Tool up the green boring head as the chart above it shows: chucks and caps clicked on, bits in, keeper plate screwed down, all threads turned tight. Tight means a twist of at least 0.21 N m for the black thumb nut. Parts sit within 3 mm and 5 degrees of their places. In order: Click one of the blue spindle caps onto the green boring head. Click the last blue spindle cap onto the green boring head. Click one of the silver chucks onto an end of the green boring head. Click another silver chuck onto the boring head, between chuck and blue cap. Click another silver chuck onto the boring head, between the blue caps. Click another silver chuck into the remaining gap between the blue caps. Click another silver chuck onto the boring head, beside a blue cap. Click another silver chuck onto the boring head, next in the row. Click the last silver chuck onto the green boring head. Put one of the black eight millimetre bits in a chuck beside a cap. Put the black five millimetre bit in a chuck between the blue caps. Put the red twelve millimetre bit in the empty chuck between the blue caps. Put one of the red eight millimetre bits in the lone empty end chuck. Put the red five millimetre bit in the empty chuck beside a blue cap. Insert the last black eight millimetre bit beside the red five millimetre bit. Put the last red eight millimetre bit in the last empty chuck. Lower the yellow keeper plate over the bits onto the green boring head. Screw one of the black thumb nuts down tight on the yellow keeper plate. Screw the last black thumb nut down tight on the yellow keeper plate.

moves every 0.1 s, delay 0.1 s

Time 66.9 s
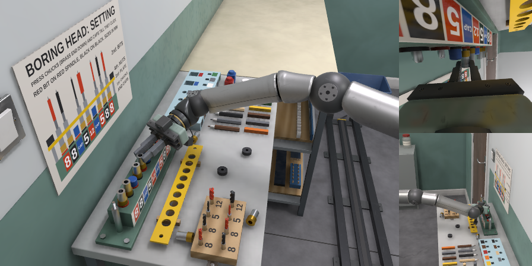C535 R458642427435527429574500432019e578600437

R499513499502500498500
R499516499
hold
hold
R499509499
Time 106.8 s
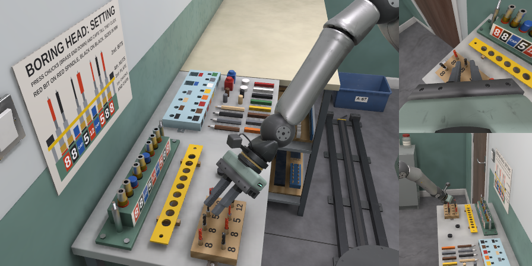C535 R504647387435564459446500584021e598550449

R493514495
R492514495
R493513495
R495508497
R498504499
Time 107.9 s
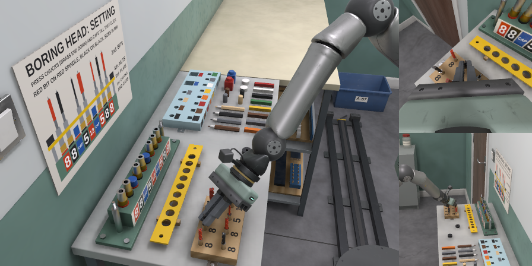C535 R501654384436564458446500584006e593556448

hold
hold
R500494500
R500487500
R500479500
R499475501
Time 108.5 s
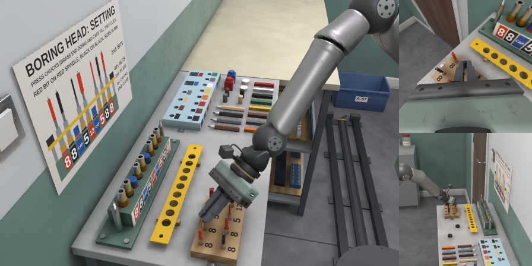C535 R501650384436564459446500584006e594554447

R497481502500501500500
R492489503500502500500
R479490508500503500500
R467487514500505500500
R456484518500507499500
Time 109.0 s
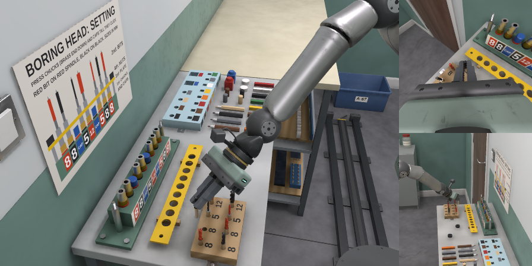C535 R492641388434565462450500587006e596551444

R450480520500508500500
R448479522500509500500
R448479523500509500500
R450480521500508501500
R454482519500508501500
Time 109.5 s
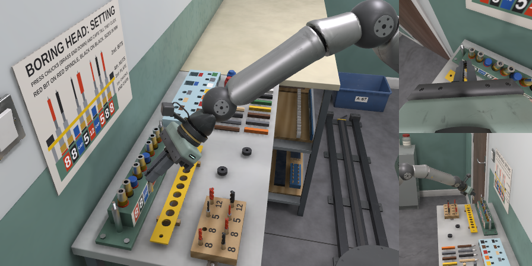C535 R466631399430565471462501593006e590558436

R466489514500506501500
R479497509500504501500
R490502505
R496505502
R499503500
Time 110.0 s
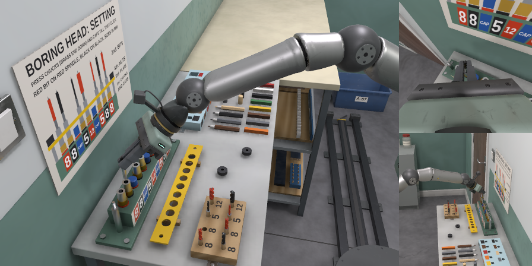C535 R453628404427564477470500595006e583570431

hold
hold
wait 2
R501502500
R501504499
R501505499
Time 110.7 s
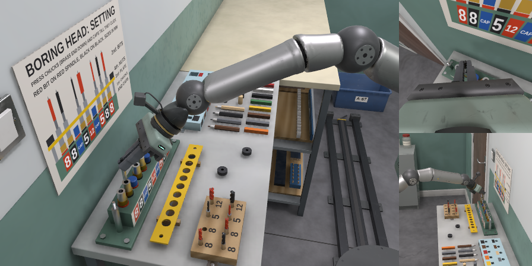C535 R453629404427564477470500595006e583570431

R501506500
R500508500
R500509500
R500509500
R500508500
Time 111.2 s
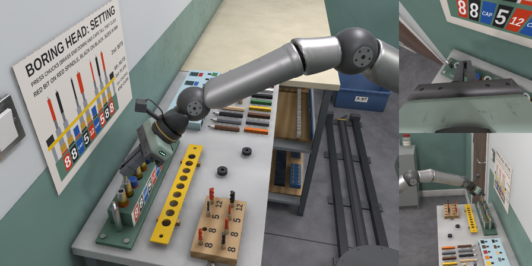C535 R453633404427564477470500595006e582571432

R500507500
R500505500
hold
hold
R500502500500500500510
R500502500500500500509
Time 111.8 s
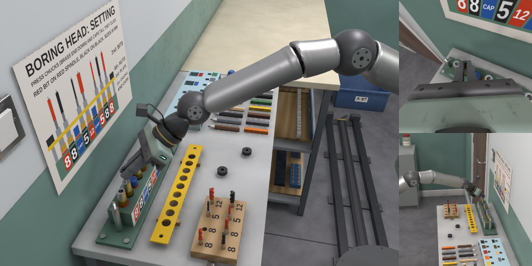C535 R453635404427564477470500595006e582572432

hold
hold
hold
hold
hold
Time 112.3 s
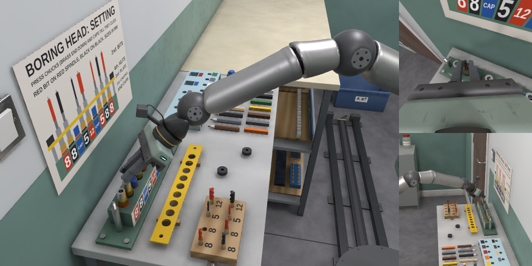C535 R453636404427564477470500595015e582572432

hold
hold
hold
R506497502
R515494502
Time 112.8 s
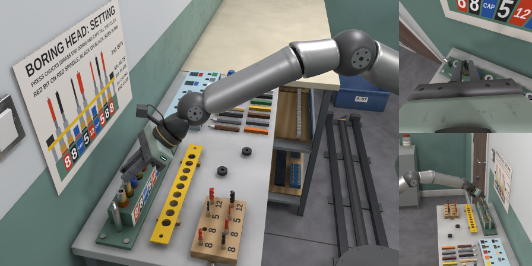C535 R453636404427564477470500595015e582572432

R530494501
R543499498500500500503
R552505494
R556511491
R557515489
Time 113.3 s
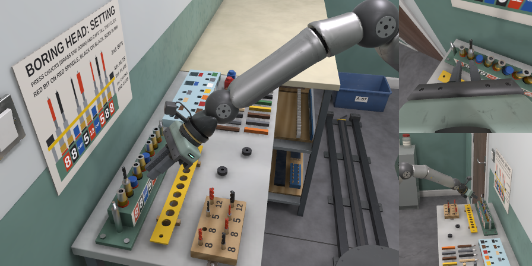C535 R472635404427564477470500595018e592555435

R558516489
R555515489
R550514490
R537513492
R523511495
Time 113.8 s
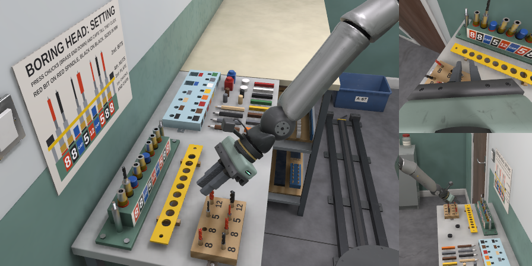C535 R504643397427564477470500595018e606541435

R509508497
R501506498
R498504499
hold
hold
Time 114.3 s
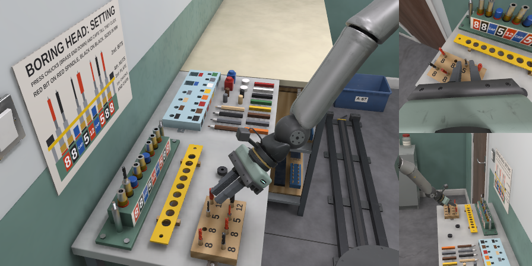C535 R508647396427564477470500595018e606541434

R497505499
R494509498
R492514498
R490515497
R492513498
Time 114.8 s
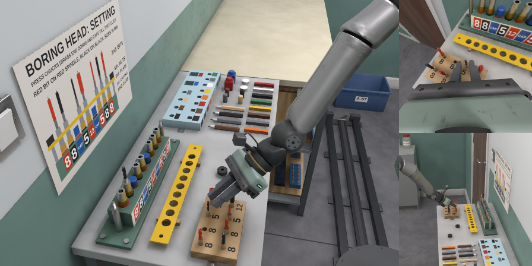C535 R505650396427564477470500595018e602544434

R495508499
R498504500
R499501499
hold
R500500500500499500482
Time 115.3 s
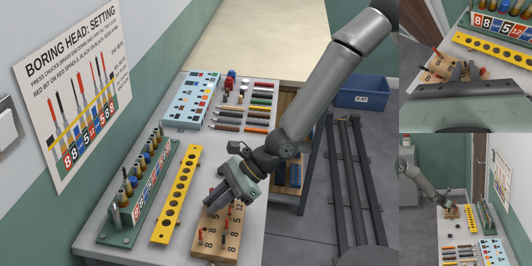C535 R503654395427564477470500595018e599548433

hold
R500500501500500500500
hold
hold
hold
R500494499
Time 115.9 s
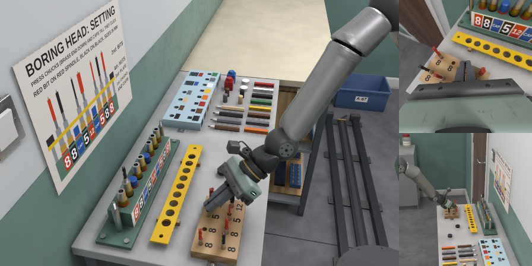C535 R503654395427564476469500595003e599548434

R500487499
R500479500
R499475501
R497481502
R492489505
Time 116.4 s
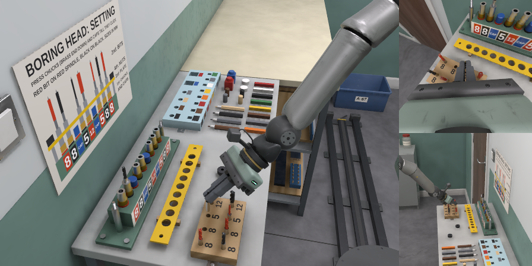C535 R503645395427564476469500595003e603543433

R479490511
R468487518
R458483523
R452480526
R450479527
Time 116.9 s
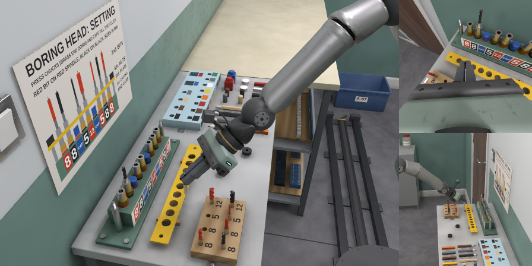C535 R486637403427564476469500595003e601546438

R450480528
R452480527
R456482524500501501500
R467489518e483523498
R479496511
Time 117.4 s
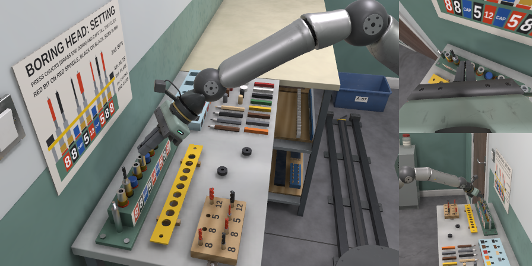C535 R461627418427565477470500595003e589560444

R490501505
R497504502
R500504500
hold
R500500500
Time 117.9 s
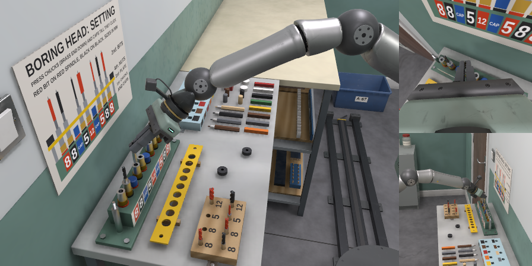C535 R457628420427564477470500595003e586565443

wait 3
R500501499
R500503499
R500505500
R500506500
R500507500
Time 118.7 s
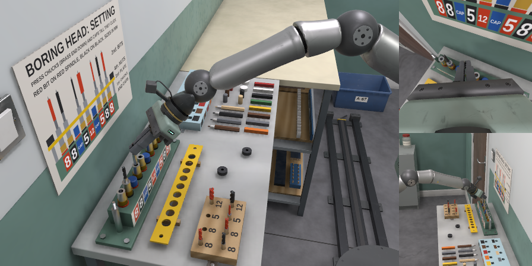C535 R457630420427564477470500595003e586565443

R500508500
R500509500
R500509500
R500507500
R500505500
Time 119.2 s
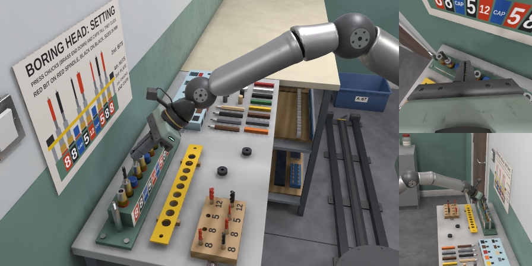C535 R457634419427564477470500595003e585567444

hold
hold
R500501500
hold
hold
R500502500
hold
hold
R500502500500500499512
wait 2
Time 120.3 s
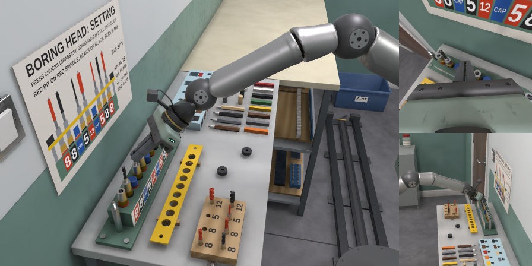C535 R457636419427564477470500595015e584568444

hold
hold
hold
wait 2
R500499500
hold
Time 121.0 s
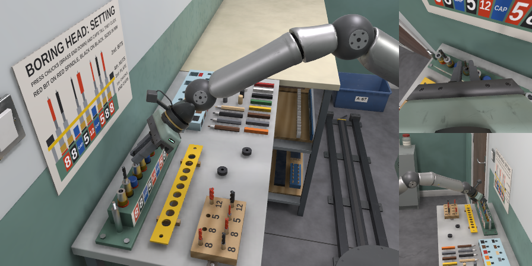C535 R457636419427564477470500595015e584568444

R500499500
hold
hold
R506497501
R514495501501499500500
R529495499501497499500
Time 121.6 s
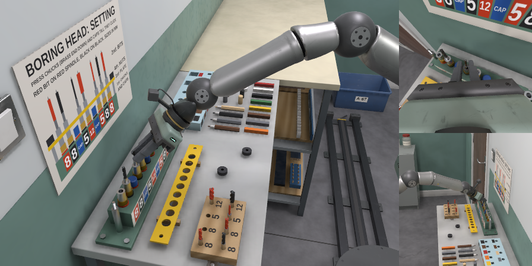C535 R460634420427564477470500595015e586564445

R541498495501495497510
R550504491502494496500
R553512486502492496500
R555515484502491495500
R556515484502491495500
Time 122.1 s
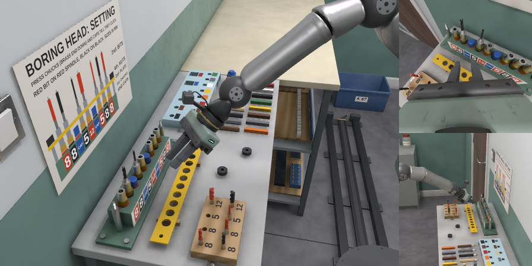C535 R486638415435570471458499591025e599550452

R553514483502491495500
R548514485501491496500
R535513489501493497500
R521511492500496498500
R509509494
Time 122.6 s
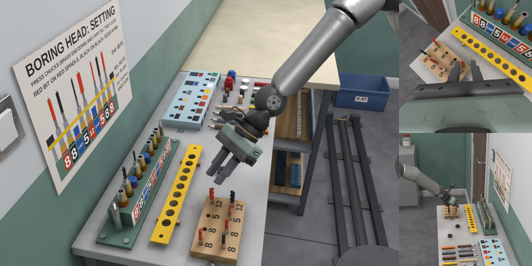C535 R508645408443574464447500585025e606544458

R502506498500499499500
R499503499
hold
hold
R498505499
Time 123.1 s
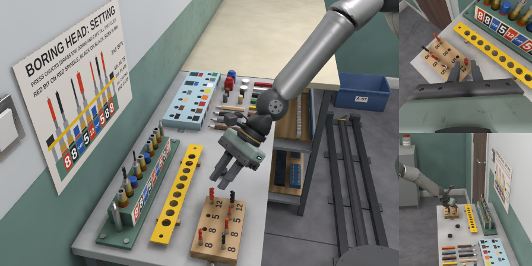C535 R509646407444574464446500584025e605545458

R496511498
R494515497
R493516496
R494514496
R496509498
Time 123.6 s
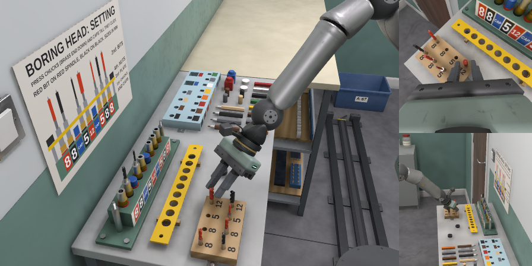C535 R506653405444575464446500584025e601549457

R498504500
hold
hold
R500500499500500500475
hold
R500500500
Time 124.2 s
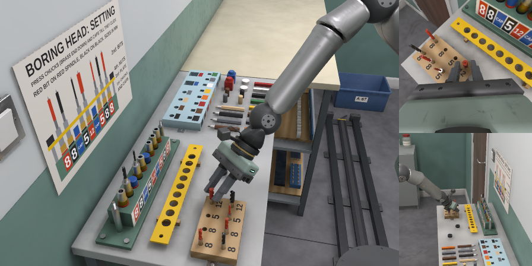C535 R505655405444574464446500584012e599551456

hold
hold
hold
R500494500
R500487500
R500479500
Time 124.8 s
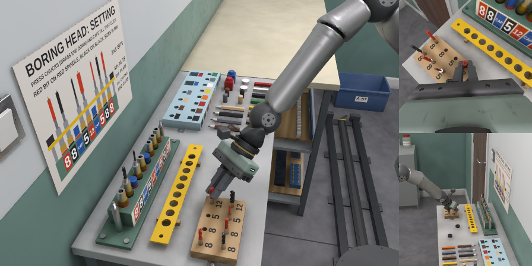C535 R505653405444574464446500584010e599550456

R499475500
R497481502
R492489504500501500500
R479490510500504500500
R467486515500506500500
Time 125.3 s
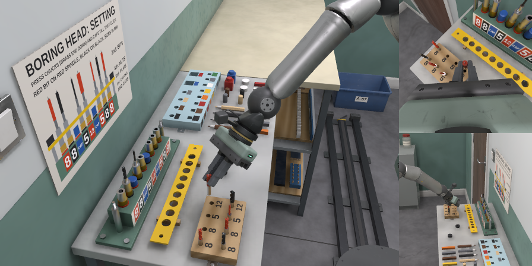C535 R501643407443574465448500586010e603546454

R458483521500507500500
R452481524501508500500
R449479525501508500500
R448479525500509500500
R451480525500509501500
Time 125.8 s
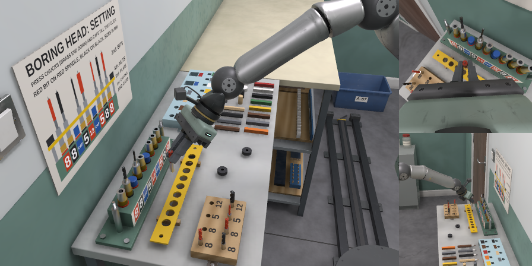C535 R477633418440575473459500591010e596552449

R456482521500507501500
R466489516500505501500
R478497511500504501500
R489502505
R497504502500501501500
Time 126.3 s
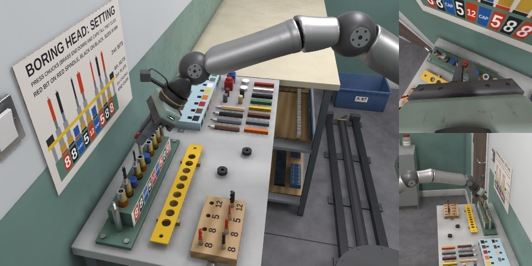C535 R459627427437575480470500595010e585566444

hold
R500501500
hold
hold
R500501500
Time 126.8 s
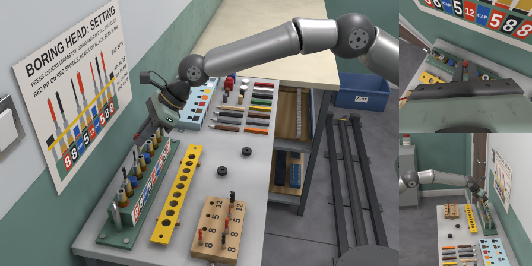C535 R459629427436574480470500595010e585567444

R500503500
R500505500
R500505500
R500507500
R500509500
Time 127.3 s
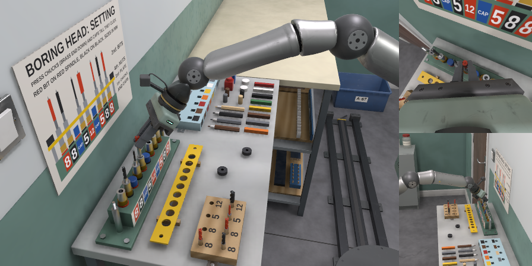C535 R458631427436574480470500595010e584568445

R500509500
R500508500
R500507500
R500505500
hold
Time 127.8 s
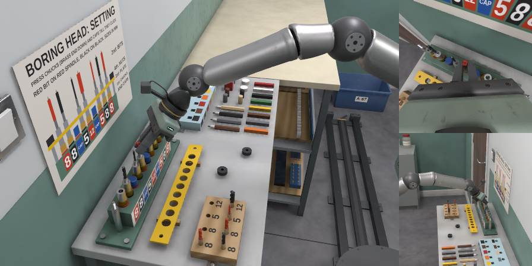C535 R458635427436574480470500595010e583569445

hold
R500501500
hold
R500502500
hold
hold
R500502500500500500510
R500502500500500500506
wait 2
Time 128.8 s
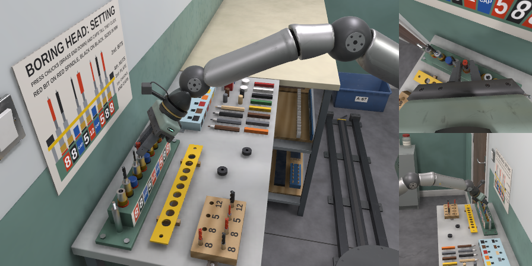C535 R459636427436574480470500595016e583569445

R500500500
hold
hold
hold
hold
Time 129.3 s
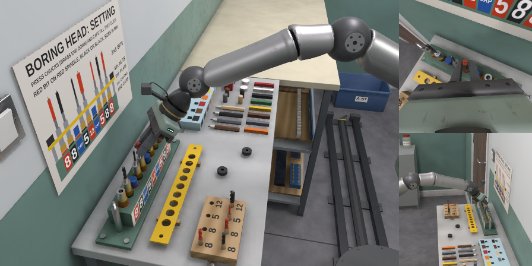C535 R459636427436574480470500595016e583570445

hold
R500499500
hold
hold
hold
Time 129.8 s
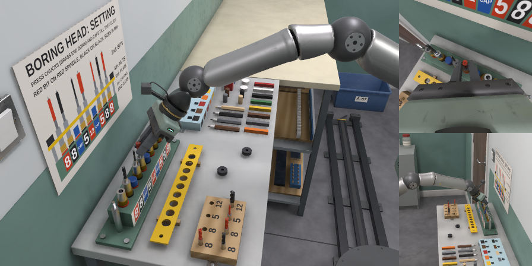C535 R459636427436574480470500595016e583569445

hold
hold
hold
hold
hold
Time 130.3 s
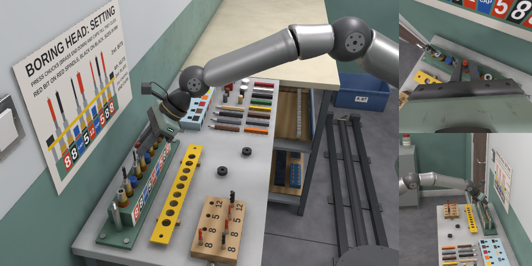C535 R459636427436574480470500595016e583569445

hold
hold
R505497501
R510494502
R517490502
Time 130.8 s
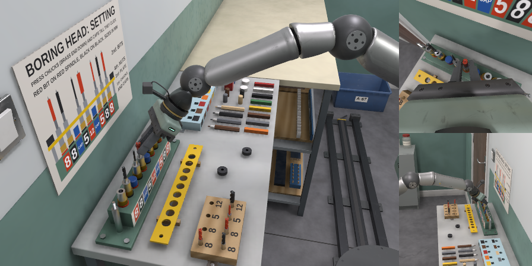C535 R461635428436574480470500595016e585567446

R522490498500499500505
R525495486500497501500
R525504472499495501500
R528510461498494502500
R532511456498493502500
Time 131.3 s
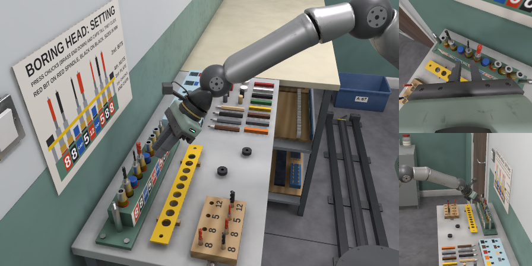C535 R472634420436573476465500594021e592557447

R534512453499493503500
R534513452499493503500
R534512453498493503500
R534511454498493503500
R532512455498493503500
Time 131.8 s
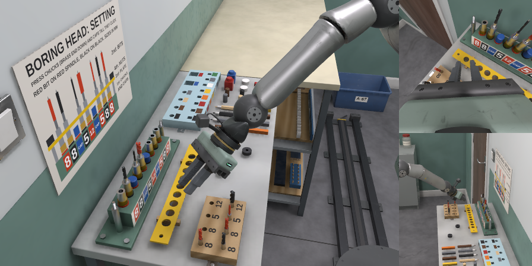C535 R491640394435568465453501588021e598549444

R529511458499494503500
R520510470499496502500
R511508480499497502500
R503507490
R500505496
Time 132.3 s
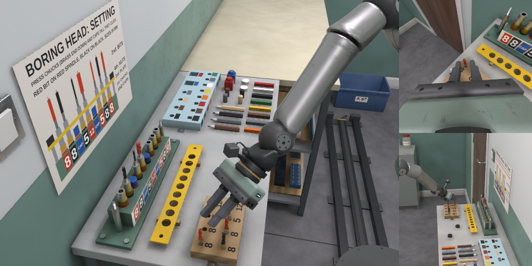C535 R503646377435564459446500584021e598549439

R499503499
hold
hold
hold
R498505499
R495510497
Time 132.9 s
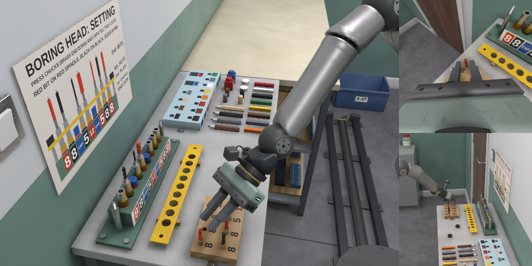C535 R503647377435564459446500584021e597550439

R493514496
R492515495
R493513496
R495509497
hold
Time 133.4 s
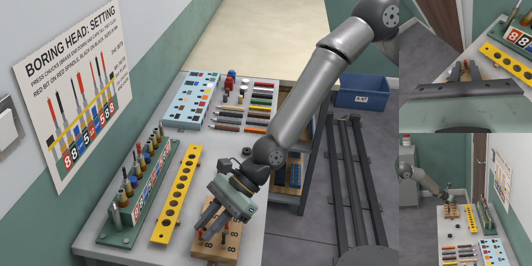C535 R499654374436564458446500584021e592556437

hold
R500500500500500500479
hold
hold
hold
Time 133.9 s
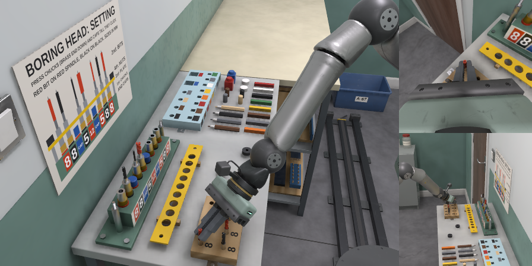C535 R498654374435564458446500584006e591556437

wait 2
R500494500
R500487500
R500479500
R499475500
R497481501500501500500
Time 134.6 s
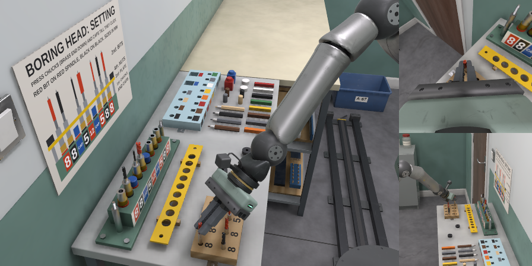C535 R498648374436564459446500584006e594553437

R492489504500502499500
R479490510500505499500
R467486516501509499500
R457483520501512499500
R451480523500514500500
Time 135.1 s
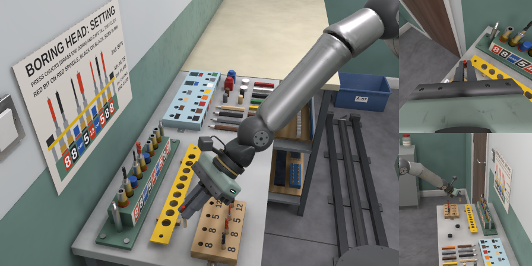C535 R487640379433566466455500589006e596551432

R448479525500515500500
R448479525501514501500
R450480524501513502500
R455482522500513502500
R467489515499510502500
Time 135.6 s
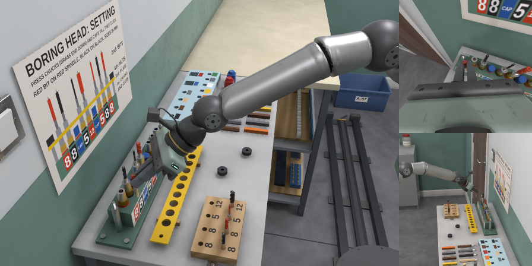C535 R459629393426565484479500598006e589562417

R479497509500506502500
R489503506500503501500
R496506502
hold
hold
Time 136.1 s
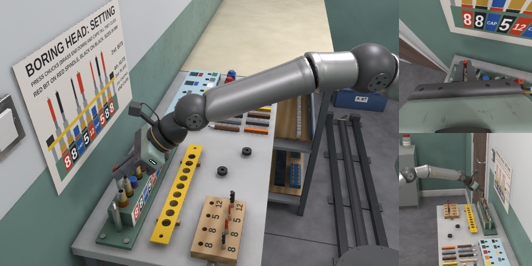C535 R451628396424564490487500599006e584573414

hold
R501502501
R501504501
R500505500
R500506500
R500507500
